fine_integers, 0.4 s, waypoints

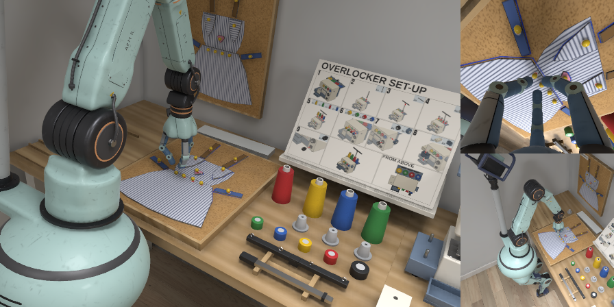R 318 23 50, -2 0 -100, 44 -90 -1, 18, tips 0 -17 147, 15 9 147, -15 9 147. Base. Camera -525 -574 668, 78 40 -49, 50 -86 9
31758,2322,4970,-30515,-7105,223,1832,0,-1690,14672,1489,867,14706,-1491,886,14696,0,0,0

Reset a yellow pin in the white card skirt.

31308,2772,4486,-30928,-4981,214,1857,0,-1699,14642,1509,863,14703,-1502,895,14693,7,-1,-1
